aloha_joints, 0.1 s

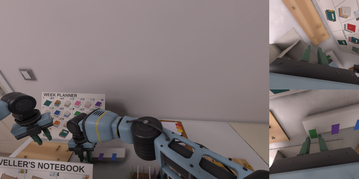R joints 97 -17 -95 38 94 -82 73, 497 123 51, -20 7 -98, -31 -95 -1, 27. L joints 118 41 -103 83 96 -83 62, 567 277 174, 0 0 -100, 37 -93 0, 24. Torso joints 455. Base. Camera 171 -28 597, 83 -27 -49, -31 -95 0
[2.058, 0.723, -1.801, 1.444, 1.682, -1.441, 1.079, 0.22, 1.690, -0.296, -1.655, 0.670, 1.642, -1.437, 1.272, 0.25, 0.455, 0.000, 0.000, 0.000]

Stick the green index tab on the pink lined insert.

[2.058, 0.723, -1.801, 1.444, 1.682, -1.441, 1.079, 0.22, 1.690, -0.296, -1.654, 0.670, 1.642, -1.437, 1.272, 0.18, 0.455, 0.000, 0.000, -0.001]
